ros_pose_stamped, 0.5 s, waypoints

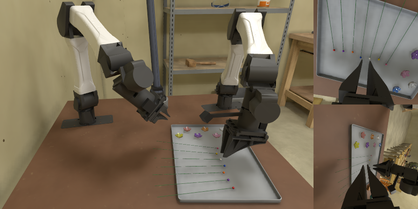R 288 -36 114, 7 73 -68, -13 69 71, 9. L 412 110 42, 4 -14 -99, -99 16 -6, 18. Camera 881 -198 449, -88 20 -43, 22 98 0
right_pose: {position: {x: 0.2877, y: -0.0358, z: 0.1135}, orientation: {x: -0.048, y: 0.916, z: 0.393, w: 0.058}}
right_gripper: {position: 0.0087}
left_pose: {position: {x: 0.4118, y: 0.1095, z: 0.0416}, orientation: {x: 0.645, y: -0.760, z: 0.068, w: 0.029}}
left_gripper: {position: 0.0184}

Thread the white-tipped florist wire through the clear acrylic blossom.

right_pose: {position: {x: 0.2869, y: -0.0351, z: 0.1136}, orientation: {x: -0.048, y: 0.916, z: 0.393, w: 0.058}}
left_pose: {position: {x: 0.4004, y: 0.1112, z: 0.0237}, orientation: {x: 0.643, y: -0.763, z: 0.047, w: 0.042}}
